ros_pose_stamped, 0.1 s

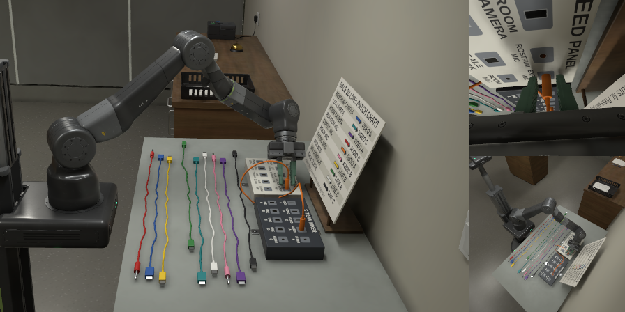R 692 54 921, 0 -62 -78, 100 1 0, 25. Base. Camera 369 -1478 1664, 9 91 -39, 100 -8 6
pose: {position: {x: 0.6921, y: 0.0538, z: 0.9208}, orientation: {x: 0.665, y: 0.671, z: -0.233, w: 0.231}}
gripper: {position: 0.0252}
base: {forward: 0.0000, left: 0.0000, turn_left: 0.000}

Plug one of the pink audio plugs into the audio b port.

pose: {position: {x: 0.6914, y: 0.0540, z: 0.9222}, orientation: {x: 0.666, y: 0.672, z: -0.230, w: 0.229}}
base: {forward: -0.0001, left: 0.0000, turn_left: 0.000}
